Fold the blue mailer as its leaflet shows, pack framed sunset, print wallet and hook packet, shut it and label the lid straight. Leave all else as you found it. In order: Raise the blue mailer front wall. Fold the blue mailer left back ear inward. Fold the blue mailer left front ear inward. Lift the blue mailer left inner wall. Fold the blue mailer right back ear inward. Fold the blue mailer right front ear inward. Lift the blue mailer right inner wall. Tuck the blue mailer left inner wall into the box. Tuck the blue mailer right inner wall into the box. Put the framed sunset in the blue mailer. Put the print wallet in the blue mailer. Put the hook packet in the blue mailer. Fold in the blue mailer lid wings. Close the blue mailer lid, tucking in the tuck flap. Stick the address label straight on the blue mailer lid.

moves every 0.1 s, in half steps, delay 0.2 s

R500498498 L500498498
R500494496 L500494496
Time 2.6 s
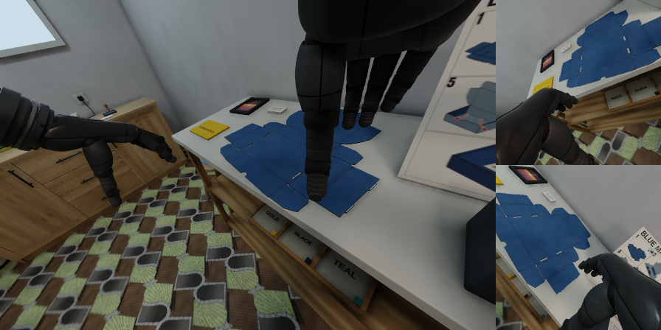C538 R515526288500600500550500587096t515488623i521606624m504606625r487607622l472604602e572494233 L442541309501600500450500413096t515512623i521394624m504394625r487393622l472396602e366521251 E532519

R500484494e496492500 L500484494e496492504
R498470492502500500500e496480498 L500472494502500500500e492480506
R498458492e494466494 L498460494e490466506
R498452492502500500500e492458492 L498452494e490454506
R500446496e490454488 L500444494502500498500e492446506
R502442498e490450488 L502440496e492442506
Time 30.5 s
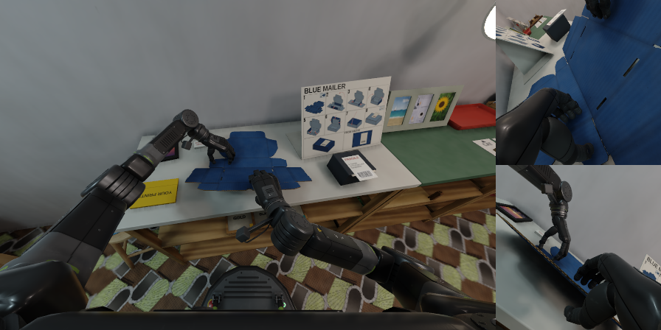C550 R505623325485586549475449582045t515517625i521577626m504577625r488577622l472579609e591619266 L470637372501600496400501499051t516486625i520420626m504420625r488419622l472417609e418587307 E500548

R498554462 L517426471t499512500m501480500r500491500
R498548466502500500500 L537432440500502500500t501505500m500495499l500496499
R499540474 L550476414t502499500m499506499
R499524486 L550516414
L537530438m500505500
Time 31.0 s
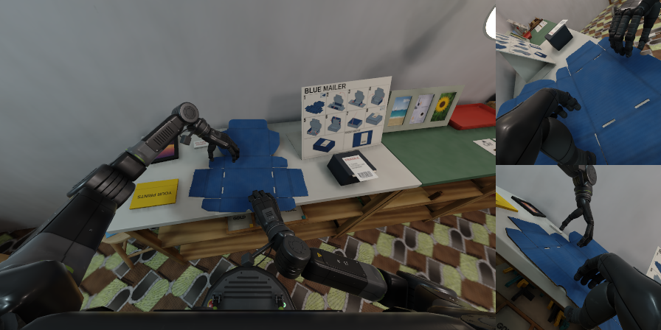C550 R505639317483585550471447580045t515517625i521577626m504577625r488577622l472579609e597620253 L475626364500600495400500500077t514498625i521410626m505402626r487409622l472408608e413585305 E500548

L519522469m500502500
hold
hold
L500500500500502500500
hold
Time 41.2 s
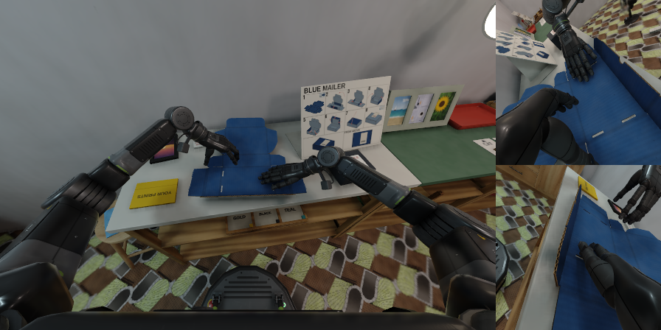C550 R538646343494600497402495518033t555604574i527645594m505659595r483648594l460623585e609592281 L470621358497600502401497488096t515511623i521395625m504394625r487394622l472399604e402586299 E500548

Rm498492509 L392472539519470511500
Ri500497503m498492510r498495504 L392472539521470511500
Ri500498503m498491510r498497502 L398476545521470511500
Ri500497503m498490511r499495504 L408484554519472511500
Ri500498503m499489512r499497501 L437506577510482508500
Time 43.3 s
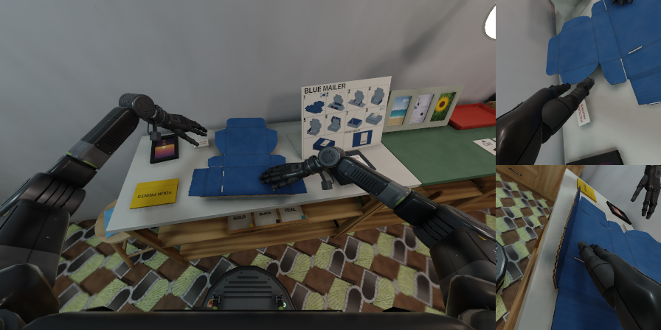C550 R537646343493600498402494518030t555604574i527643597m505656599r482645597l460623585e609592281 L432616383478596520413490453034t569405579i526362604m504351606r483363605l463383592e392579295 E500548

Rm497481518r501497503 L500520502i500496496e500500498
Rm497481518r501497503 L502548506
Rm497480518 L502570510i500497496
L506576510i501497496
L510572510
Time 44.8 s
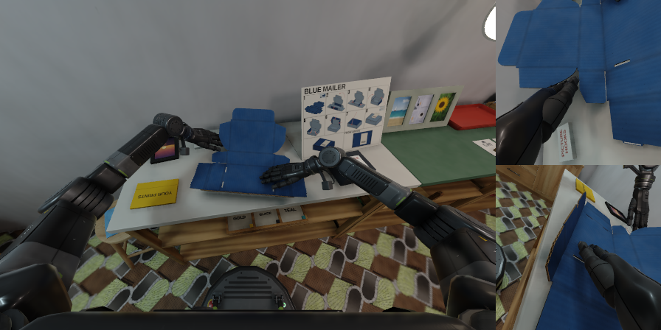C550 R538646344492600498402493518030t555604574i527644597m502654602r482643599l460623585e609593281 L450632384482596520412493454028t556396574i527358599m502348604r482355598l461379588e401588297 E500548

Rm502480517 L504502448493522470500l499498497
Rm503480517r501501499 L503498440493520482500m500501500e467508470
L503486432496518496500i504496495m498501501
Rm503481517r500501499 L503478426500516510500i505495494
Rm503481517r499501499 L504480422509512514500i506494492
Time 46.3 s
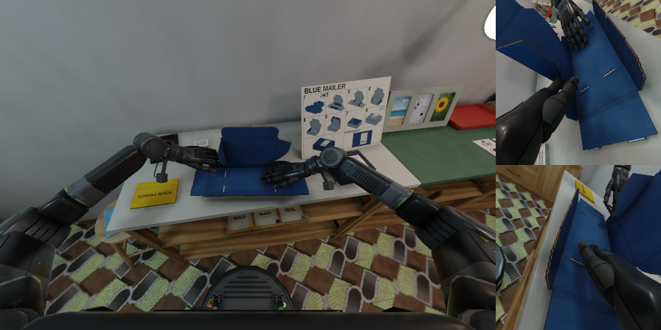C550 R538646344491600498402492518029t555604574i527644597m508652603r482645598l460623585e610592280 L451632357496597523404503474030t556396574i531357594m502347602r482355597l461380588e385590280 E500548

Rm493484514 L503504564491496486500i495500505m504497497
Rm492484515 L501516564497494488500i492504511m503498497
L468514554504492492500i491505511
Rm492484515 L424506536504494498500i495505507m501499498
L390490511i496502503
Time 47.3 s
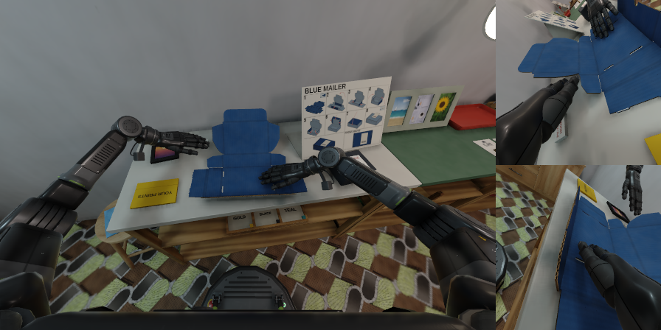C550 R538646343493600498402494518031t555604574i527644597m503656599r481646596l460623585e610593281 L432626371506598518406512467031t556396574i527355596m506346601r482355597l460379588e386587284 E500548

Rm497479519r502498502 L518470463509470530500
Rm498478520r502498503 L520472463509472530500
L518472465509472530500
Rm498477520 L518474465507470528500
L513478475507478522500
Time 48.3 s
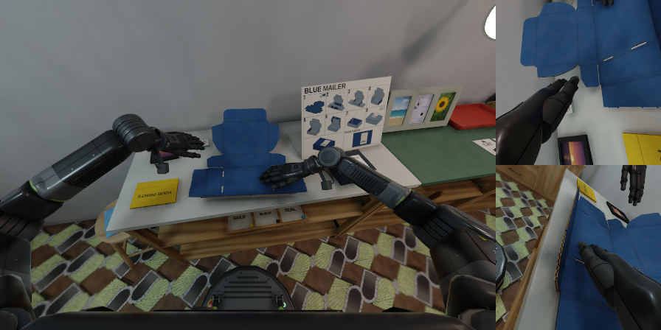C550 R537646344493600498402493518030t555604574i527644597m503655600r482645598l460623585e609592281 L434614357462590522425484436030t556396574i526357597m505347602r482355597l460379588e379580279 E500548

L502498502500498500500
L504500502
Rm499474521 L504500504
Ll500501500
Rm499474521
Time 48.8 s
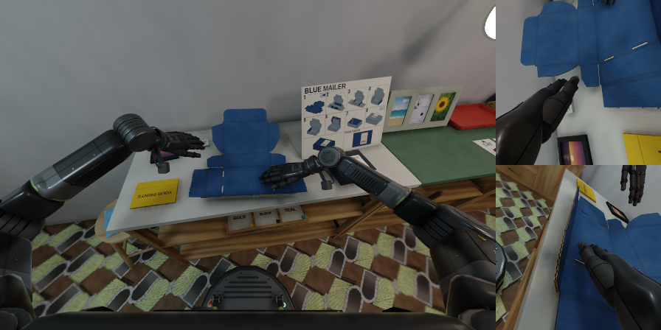C550 R537646344493600498402493518030t555604574i527644597m504655600r483645598l460623585e609592281 L434614357462590522425484435030t556396574i526357597m505347602r482355597l460379588e379580280 E500548

Rm499474521
Ll499496495
Rm499474521 Lt500500501i500500501l500497497
Rr500499501 Lt514512507i498506507m499511510r500503504
Lt522538524i493515515m499556524r501532520l501510508
Rm500474522 Lt509567540i491530522m500596502r505581514l507549516
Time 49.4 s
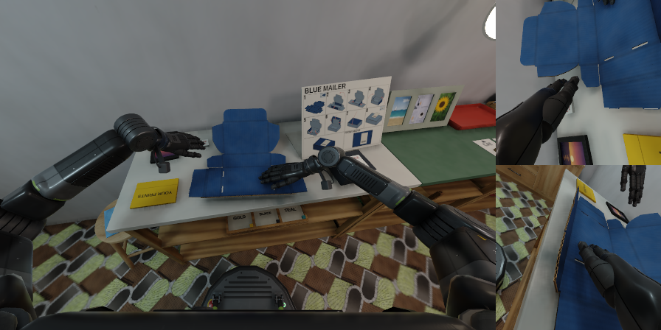C550 R537646344493600498402493518030t555604574i527644597m504654601r483644598l460623585e609592281 L434615357462590522425484435030t556396574i526357597m505347602r482355597l461380589e379580280 E500548

Rm500473522 Lt470587543i492530519m502589465r507596473l516577492
Lt441580526i496522512m503550451r506564450l515564464
Lt453550509r503523460l516527458
Lt472524498r501503486l506503477
Lm500500497r500501494
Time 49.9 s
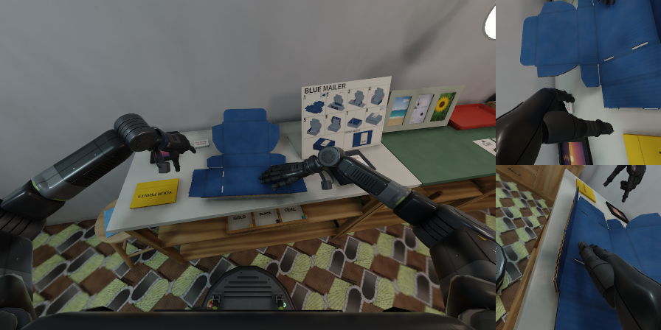C550 R537646344493600498402493518030t555604574i527644597m504654601r483644598l460623585e609592281 L434615357462590522425484435051t545489626i516391622m506454586r489457584l474458584e379580280 E500548

Rr499499501 L504508506t494503499l501500497
Rm499472522 L515536525
L526566543500498500500
Rr500499502 L534586548
Rm500472522 L542584538500498500500
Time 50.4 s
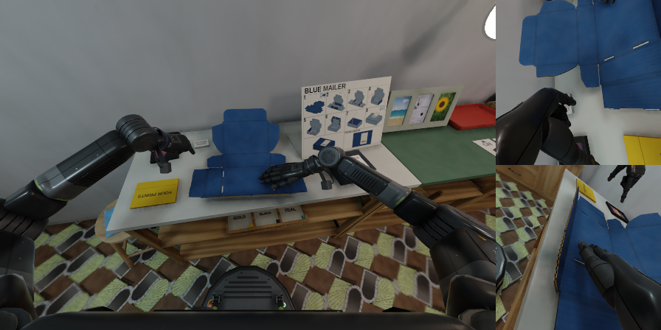C550 R537646344493600498402493518030t555604574i527644597m504654601r482644598l460623585e609592281 L435617359462590522425484435072t516512623i516394624m506456575r490460567l479461560e380581281 E500548

Rr500500501 L561568521500498500500
Rr499500500 L566542503
Rr500498502 L543502478
Rr499500500 L518476455
L515464443i504497500
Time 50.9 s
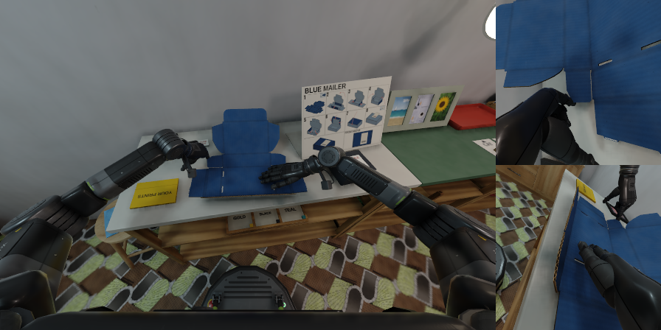C550 R537645344493600498402493518030t555604574i527644597m504654602r482645598l460623585e609592281 L446634367462590521427484434071t515512623i513396624m506456575r490460567l479461560e391591287 E500548

L527468441i505497500
Rr500501498 L546474448i506497500
L556480455i505496499
Rr501500499 L565488469r500499499
Rr500501498 L567494481i502497499
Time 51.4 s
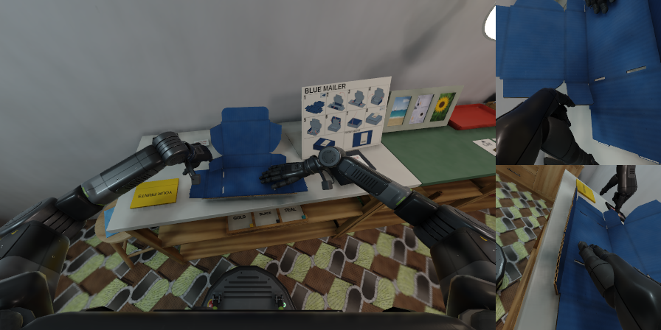C550 R537645344492600498402493518029t555604574i527644597m505653602r482644599l460623585e610592281 L452627356462590522427485433071t515512623i515396624m506456575r490460567l479461560e390591286 E500548

Rm498474521 L568506497
Rr500502497 L565518511i500496499
L555530527
Rr500502496 L542534532i499497499
Rr500502496 L521522523
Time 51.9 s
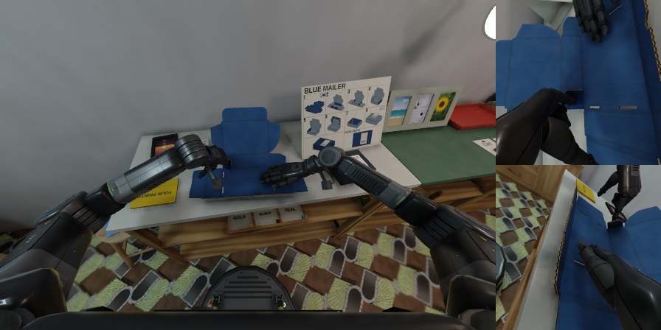C550 R537645344492600498402493518029t555604574i527644597m505653602r482644599l460623585e609592281 L467627353462590521427484434071t515512623i517395624m506456575r490460566l479461559e400594292 E500548

Rm498474521r500502496 L506496506i499499499
Rr500502496 L493452486i499499500e488478507
Rr500502495 L485418471e478464511
Rr500503494 L476406453496498498500i499499500
Rr500501497 L467424435490494494500
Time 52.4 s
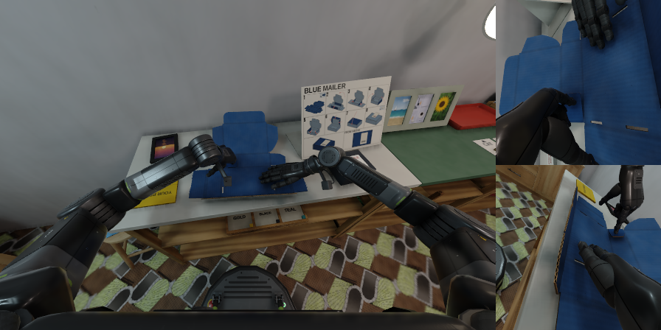C550 R537645344492600498402493518030t555604574i527644597m505653602r482644599l460623585e609592281 L472628356462590521426484434072t515512623i516394624m506456575r490460566l479461559e405595295 E500548

Rr500500501 L456458422482490491500i500502501
R506522494m498473521 L446488412475488487500
Rr500498503 L442506405471486485500
Rm498474520 L442510405471486485500
L442512405469486485500
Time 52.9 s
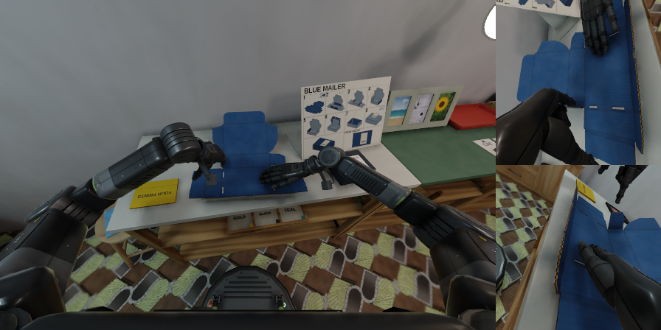C550 R537646344492600498402493518030t555604574i527644597m505654602r482646596l460623585e609593281 L465614340467594511429483432071t515512623i515395624m506456575r490460566l479461559e395590291 E500548

L444518406471486485500
L452534416473488487500
L467556431477490489500
L490584462
L504588494
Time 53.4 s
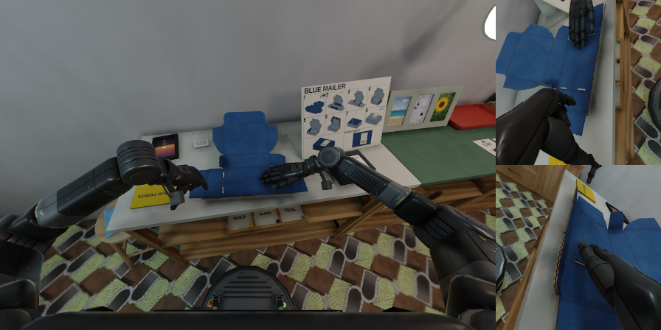C550 R537645344492600498402493518029t555604574i527644597m504653602r482645597l460623585e609593281 L453618316479597487434477429072t515512623i516394624m506456575r490460566l479461559e379589273 E500548

Rm499475520 L501550528
L496498550
L505470564
L521470561
Rm499475520 L541476554i499499500
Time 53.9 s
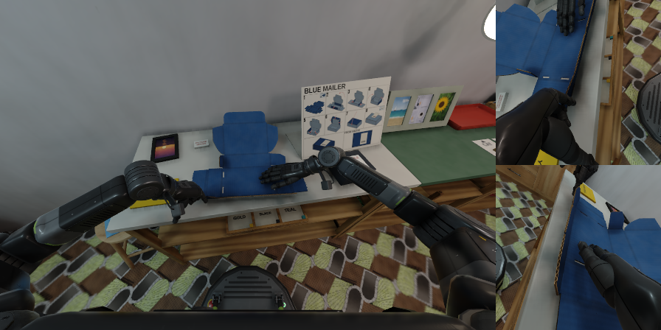C550 R537645344493600498402493518029t555604574i527644597m504653602r482645597l460623585e609593281 L451631315483597481435474429071t515512623i516395624m506456575r490460566l479461559e378591267 E500548

L552482546
L564490533
Rm499476520 L567500521
L568510505i500496499
L563516487
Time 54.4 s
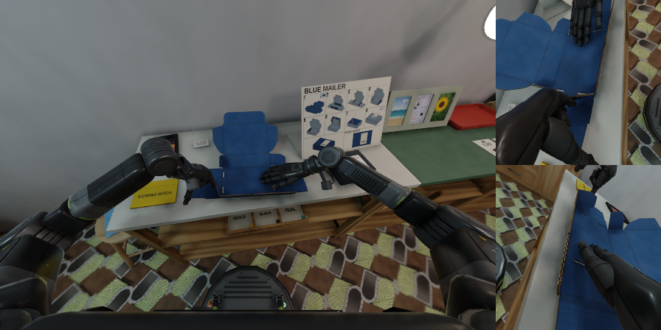C550 R537645344493600498402493518029t555604574i527644597m504653602r482645597l460623585e609592281 L460626327483597481435474429070t515512623i515397624m506456575r490460566l479461559e388595280 E500548

Rm499475521 L555522467i500496499
L542522460
L523514473
L506494494t500497501i501504501
L493454516t500491501i501509502
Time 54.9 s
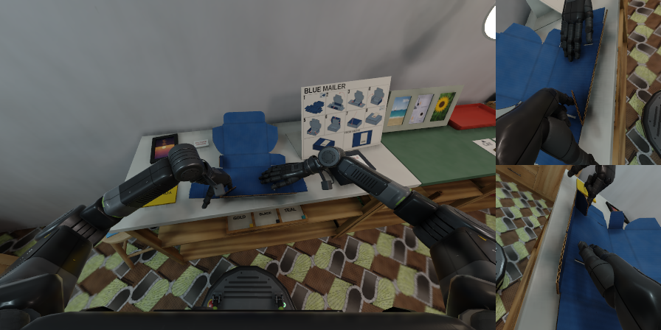C550 R537646344493600498402493518030t555604574i527644597m504654601r482645597l460623585e609592281 L474630323482597481435474429072t515512623i514393623m506456575r490460566l479461559e398600285 E500548

L483422529500502498500t500489501i501512501
Rm499474521 L472420539502508496500t500489500i500509500
L464446540502518494500t500491496i500506498
L458476538504528490500t500490490i500508490
L458494536503534486500t500488483i500511482
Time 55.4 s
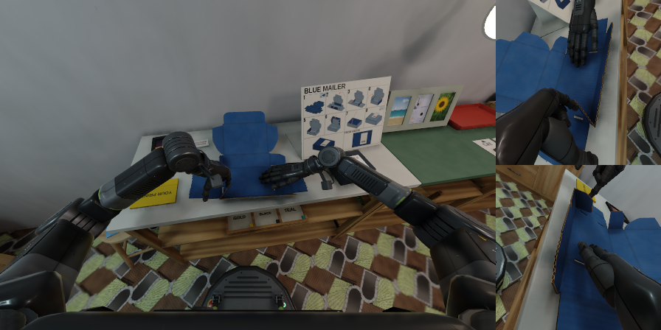C550 R537646344493600498402493518030t555604574i527644597m505654601r482645597l460623585e609592281 L472619326483597482433476430053t516500624i515408626m506456575r490460566l479461559e398596289 E500548

L456506534505536486500t500492487i501510484
L456510536505536486500t500495492i501502492
L454512536507536486500t500499499i500500501
L454512538507538484500t500493498i500505499m500500498r500500498l500500499
L454512538507538484500t499500500i499500500m500500499r500501500l500500501
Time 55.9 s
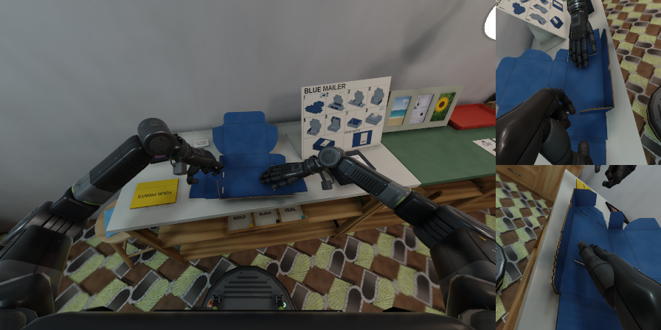C550 R537646344493600498402493518030t555604574i527644597m505653602r482645597l460623585e609592281 L462617335489599490415486449031t516485608i516422608m506456575r490460566l479461559e389592284 E500548

Rm498474521 L456514536505538486500t500496499i501504498m500500499r500500499l500500499
L456514536505536486500t500502500i500498500m500500501r500500501l500500501
L458518534505536486500
L461530532507532488500
L469548525506526490500
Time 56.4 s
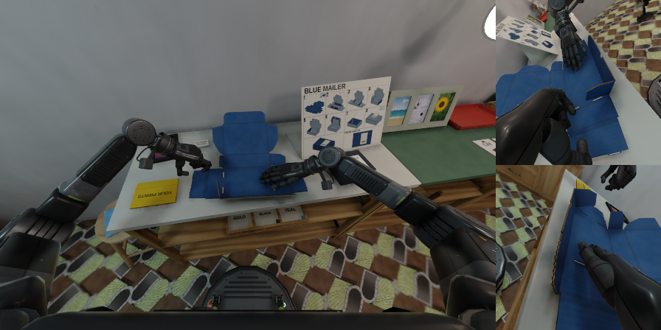C550 R537646344493600498402493518030t555604574i527644597m505653602r482645597l460623585e609592281 L451620343500600497403499477026t516481607i516425608m506456574r490460565l479461559e386591281 E500548

L481578517504516494500
L492586508
L498562504
hold
Rm498474520
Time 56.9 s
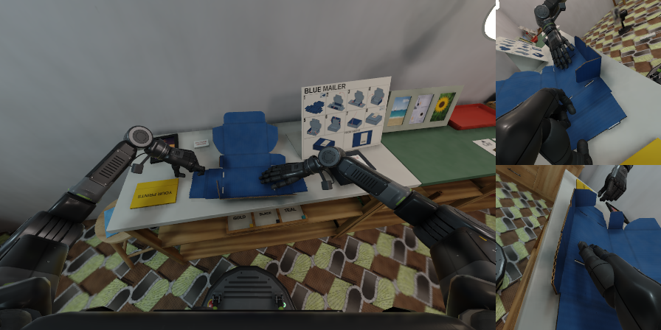C550 R537646344492600498402493518030t555604574i527644597m504653602r482645597l460623585e609592281 L445634348508600500400508495029t516483607i516423608m506456574r490460566l478461560e389596280 E500548

hold
L500500500
L504510496500498496500
L510524492500496492500
L512528491500496490500
L508520498500498492500
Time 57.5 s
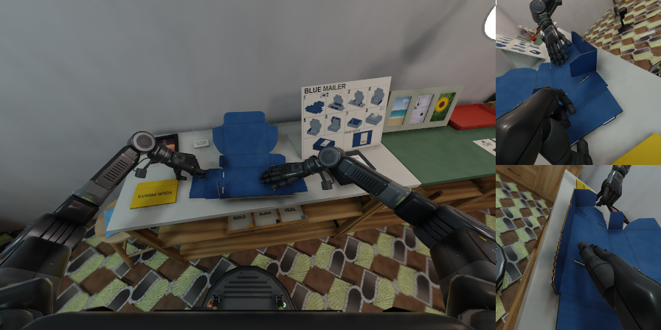C550 R537645344492600498402493518029t555604574i527644597m504653602r482645597l460623585e609592281 L445637348508600501400508495029t516483607i516423608m506456574r490460566l478461560e389597279 E500548

L508510502500500494500
Rm499475520 L514504501e502500502
L520504501500500496500
L520504501
L516504501
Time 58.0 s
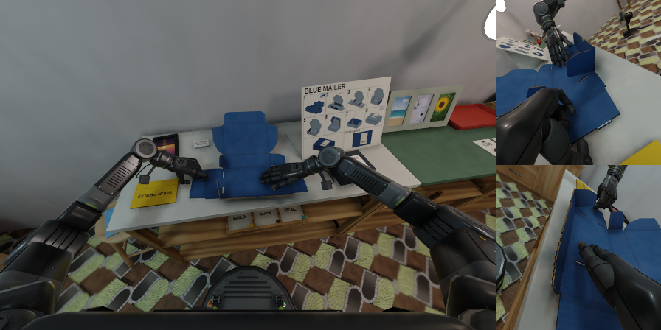C550 R537645344493600498402493518029t555604574i527644597m504653602r482645597l460623585e609592281 L447641347514599501401514493029t516483607i516423608m506456574r490460566l478461560e390600277 E500548

hold
Rm499476520 L508498500500502490500t500498499
L506488500501502476500
L504480500500500466500
L502474500500500462500t500497498
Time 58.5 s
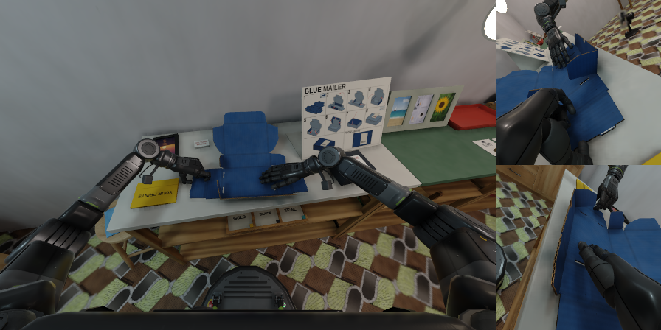C550 R537645344493600498402493518029t555604574i527644597m504653602r482645597l460623585e610593281 L449641348516599502402516493030t516485607i516423608m506456574r490460566l478461560e390600278 E500548

L504474500500500462500t500496498
L504474500500502462500
L512466499501502472500
L524452501
L536442500500502498500
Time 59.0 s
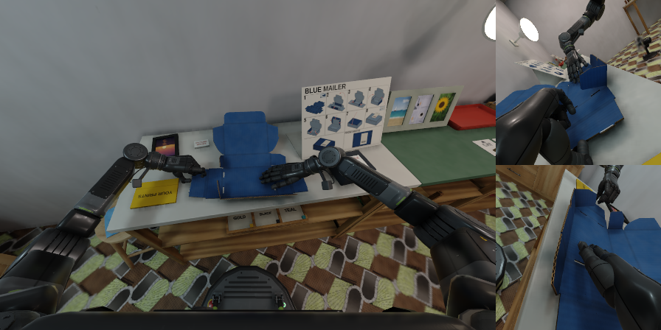C550 R538645344493600498402493518029t555604574i527644597m504653602r482645597l460623585e610592281 L449635347543590504410544494029t516484607i516423608m506456574r490460566l478461560e391603274 E500548

Rm498477520 L546442500498500502500
L552448502498500504500
L554454503498500506500t500501500
Rm498478520 L558462503500500508500t500502501e511486528
Rm498477520 L562472503500500508500
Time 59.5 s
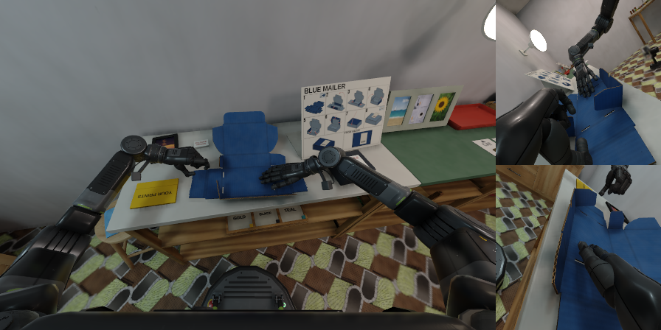C550 R537646344493600498402493518030t555604574i527644597m504654601r482645597l460623585e609593281 L456623348547588503412547494027t516481606i516423608m506456574r490460566l478461560e391602276 E500548

L564478503500500506500
Rm498476520 L564484503500500506500
L522494501500500508500
Rm498477519 L460502500500500508500
Rm498476519 L408502498
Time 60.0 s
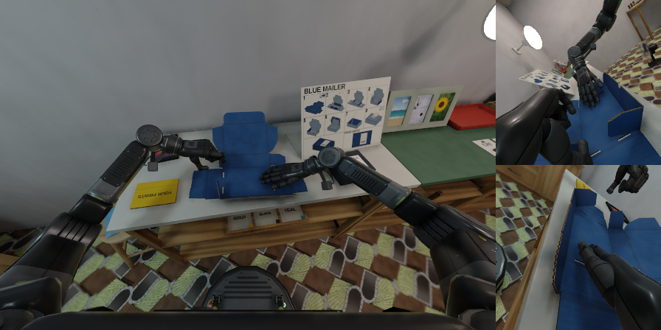C550 R537646344493600498402493518030t555604574i527644597m504654602r482645597l460623585e609593281 L471617349542591503409542494028t516483607i516423608m506456574r490460566l478461560e395600283 E500548

L392492499
Rm498475520 L394476499
L402464498500500496500
L432468499
L466484500
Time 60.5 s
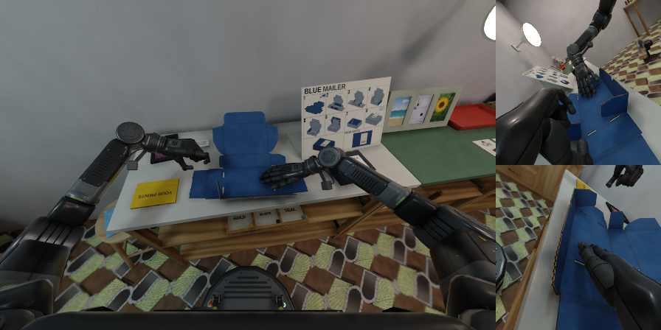C550 R537646344493600498402493518030t555604574i527644597m504653602r482645597l460623585e610593281 L454615348539592503408539494028t516483607i516423608m506456574r490460566l478461560e388597278 E500548

Rm499476520
hold
hold
L504516502499500514500
L508530502497500528500
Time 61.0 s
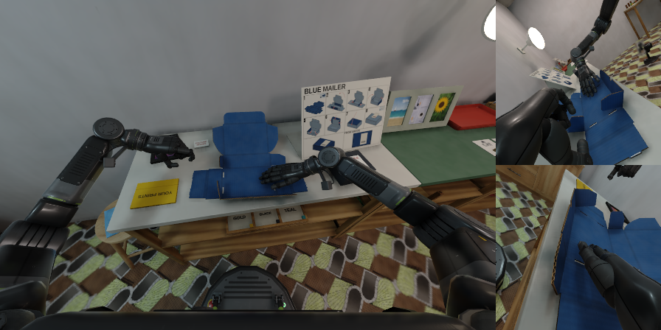C550 R537646344493600498402493518030t555604574i527644597m504654601r482645597l460623585e609593281 L444611347540591503409541494028t516483607i516423608m506456574r490460566l478461560e384594276 E500548

L510540502498500540500
L508542504500500540500e503482520
L508552502500500534500
L506562502499500526500
L504584500499500516500
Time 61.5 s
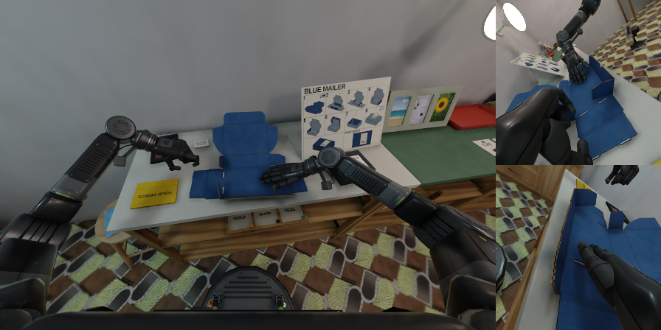C550 R537646344493600498402493518030t555604574i527644597m504654601r482645597l460623585e609593281 L445618347519598501402519494028t516483607i516423608m506456574r490460566l478461560e385592279 E500548

L500594502
L500568500
L500530500
Rm499475521
hold
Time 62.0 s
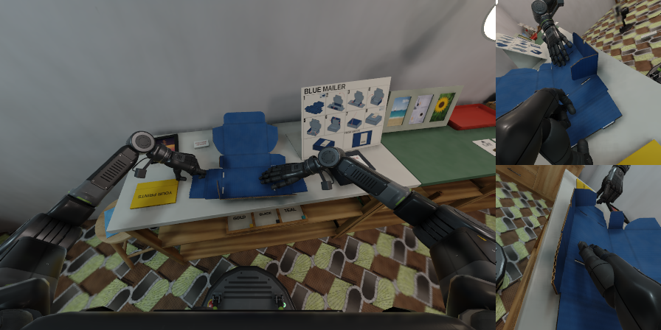C550 R537646344493600498402493518030t555604574i527644597m505654601r482645597l460623585e609593281 L445636347507600500400507493028t516483607i516423608m506456574r490460566l478461560e388596279 E500548

hold
L504514502500500494500
L508526502502500490500
Rm498474521 L508530502501500488500
L506518502
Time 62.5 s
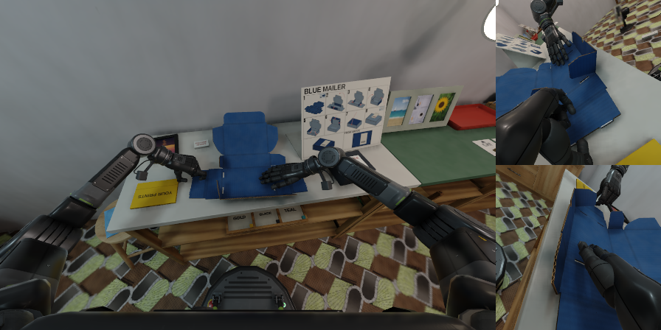C550 R537646344493600498402493518030t555604574i527644597m505654602r482645597l460623585e609593281 L445638347509600500401509494028t516483607i516423608m506456574r490460566l478461560e388596278 E500548

L508510502500500496500
L514504501500500498500
L520504501498500496500
L522504501
hold
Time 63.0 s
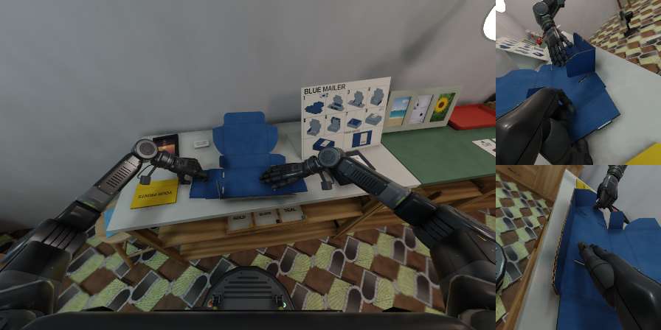C550 R537646344493600498402493518030t555604574i527644597m504654602r482645597l460623585e609593281 L448641347514599502401514493028t516483607i516423608m506456574r490460566l478461560e389599277 E500548

L510502502500502496500
L506494502501502486500t499499499
L504486502501500474500
L502478500500500464500t499498499
L502474500500500462500
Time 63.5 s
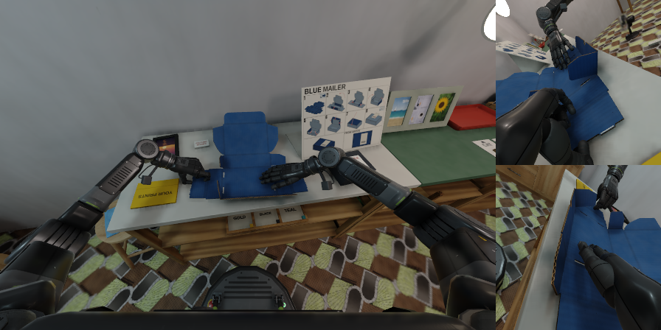C550 R537646344493600498402493518030t555604574i527644597m504653602r482645597l460623585e610593281 L449640348520598502402520494030t517485607i516423608m506456574r490460566l478461560e390600278 E500548

L502474500500500462500t499498499
L504474502500500464500t499498499
L512462501499500476500t499498499
L522448503500500490500e494492506
Rm499475520 L534438502500502500500
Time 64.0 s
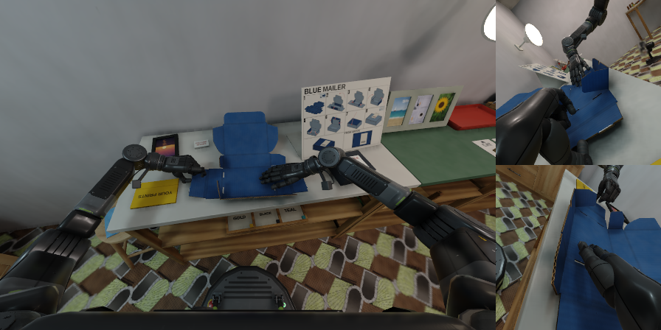C550 R537646344493600498402493518030t555604574i527644597m504653602r482645597l460623585e610593281 L450634347547588504412548494029t516483607i516423608m506456574r490460566l478461560e391603274 E500548

L544442502500502504500
L552450502500500506500
L560458503498500506500
L564466503498500506500
L568472503500500508500
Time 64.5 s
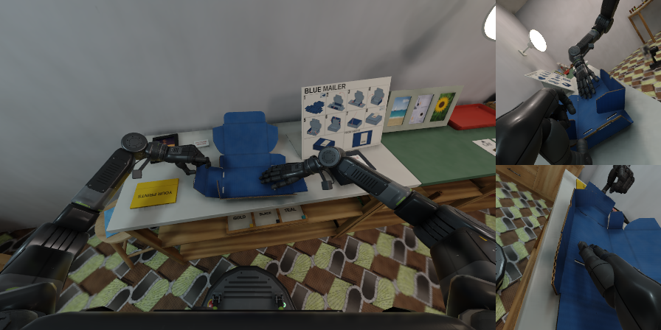C550 R537645344493600498402493518030t555604574i527644597m504653602r482645597l460623585e610592281 L458621348546589504412546494028t516482606i516423608m506456574r490460566l478461560e390601276 E500548

L570480503500500508500
L560488503500500508500t500501500
L504498502498500506500t501501500
L442504499500500506500
L400498499500500504500t501501500
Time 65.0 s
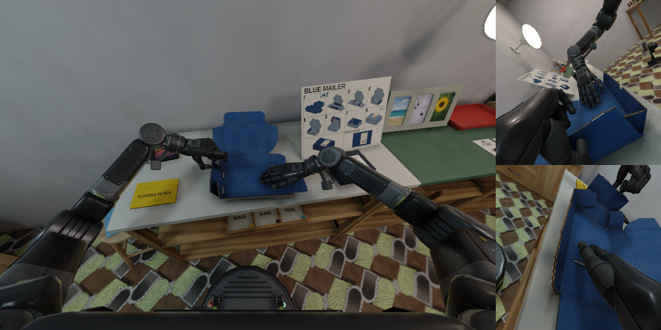C550 R537646344492600498402493518030t555604574i527644597m504653602r482645597l460623585e609592281 L472616349540591503409541494028t515482606i516423608m506456574r490460566l478461560e395600283 E500548

L394486499e449472470
L398472499500500498500
Rm499476520 L406464498500500496500
L440472499
hold
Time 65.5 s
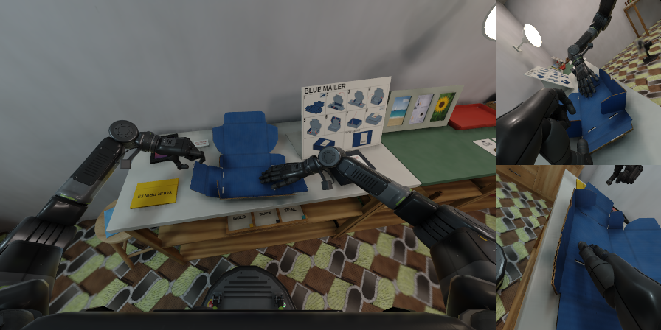C550 R537645344492600498402493518030t555604574i527644597m504653602r482645597l460623585e610592281 L450613347539592503408540494029t516483607i516423608m506456574r490460566l478461560e386595278 E500548

hold
hold
hold
Lt500501501i500499501
Lt501505508i500493509m499500511r500501505l501501501
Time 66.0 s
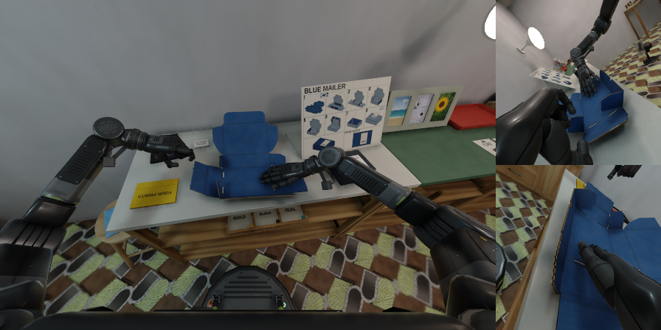C550 R537646344493600498402493518030t555604574i527644597m505654602r482645597l460623585e609592281 L445611347540591503409540494029t516483607i516423608m506456574r490460566l478461560e383593276 E500548

Rm498475521 Lt503513515i501483516m498486535r499499525l501503513
Lt498522515i503477514m498463547r497474549l499491537
Lt497522508i504484506m499443536r497444548l493458546
Lt498514502i504494501m500451515r499444528l492438528
Rm498475520 Lt500506499i503497499m500476501r500461506l495450505
Lt500503499m500490499r500482498l499476494
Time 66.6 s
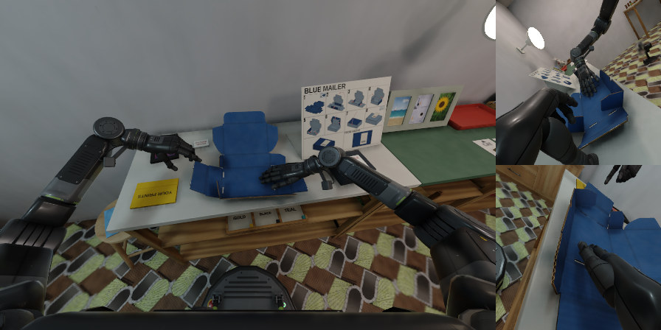C550 R537646344493600498402493518030t555604574i527644597m504654602r482645597l460623585e609592281 L445611347540591503409540494081t516505624i519397625m504421624r488436616l477451600e383593276 E500548

Lr500490498l500490495
Li500497499
Lr500498500l500498499
hold
hold
